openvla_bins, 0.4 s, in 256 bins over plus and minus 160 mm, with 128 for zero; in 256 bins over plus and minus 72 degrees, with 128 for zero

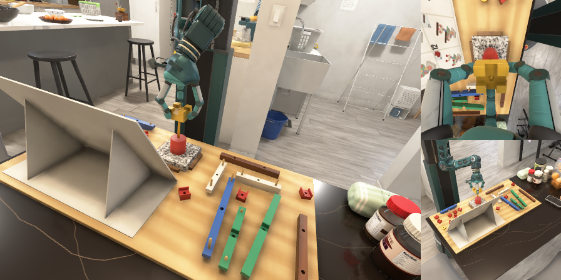R -88 -83 607, -12 83 55, 79 -26 56, 56, tips 0 -38 152, 34 19 152, -27 16 152. Base. Camera 444, 12 -84 -54

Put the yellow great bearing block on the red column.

125 148 141 128 128 128 69 128 128 128 128 128 128 128 128 128 128 128 128
